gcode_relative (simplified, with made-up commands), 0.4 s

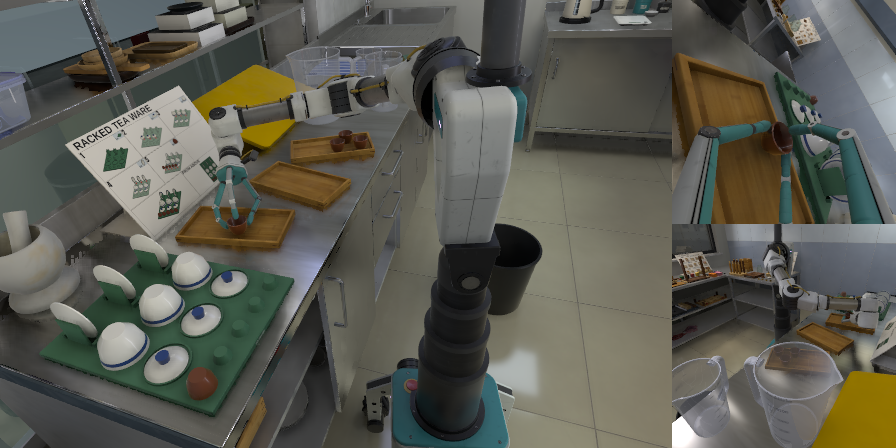R 533 -183 897, -29 89 -35, 78 43 46, 37, tips 0 -29 199, 13 7 196, -25 18 199. Base. Camera 147 618 1475, 13 -80 -59, -99 -10 -9

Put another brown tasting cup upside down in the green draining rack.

G91 G1 X-5.9 Y29.1 Z51.0 A-6.7 B8.1 C-1.3 S24.8
M100 (thumb) 0.0 -1.6 -0.4
M100 (index) 2.0 2.2 0.0
M100 (middle) -2.2 0.9 0.1
